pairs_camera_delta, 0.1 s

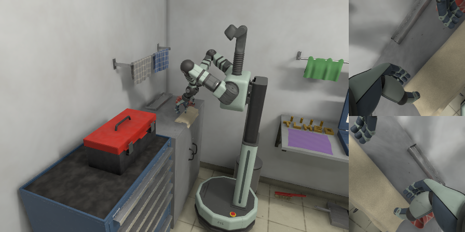R 132 -102 1969, 16 92 36, -90 -1 43, 39, tips 13 14 104, 18 65 106, 3 65 106, -10 65 102. L 61 -32 1822, 15 92 37, 90 2 -43, 39, tips 13 -14 104, 17 -65 105, 3 -66 105, -11 -66 103. Base. Camera 1734, 2 -90 -44

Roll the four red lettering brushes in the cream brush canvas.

R: position x=-2 y=+11 z=+7 rotation rx=+2.5 ry=-2.3 rz=+4.9 grip=+20 thumb thumb_x=+0 thumb_y=-11 thumb_z=+0 index index_x=+0 index_y=+11 index_z=+0 middle middle_x=+0 middle_y=+11 middle_z=+0 ring ring_x=+0 ring_y=+11 ring_z=+0 | L: position x=-4 y=+9 z=+9 rotation rx=+2.0 ry=-2.0 rz=+5.3 grip=+20 thumb thumb_x=+0 thumb_y=+12 thumb_z=+0 index index_x=+0 index_y=-11 index_z=+0 middle middle_x=+0 middle_y=-11 middle_z=+0 ring ring_x=+0 ring_y=-11 ring_z=+0 | base forward=+0 left=+0 turn_left=+0.0
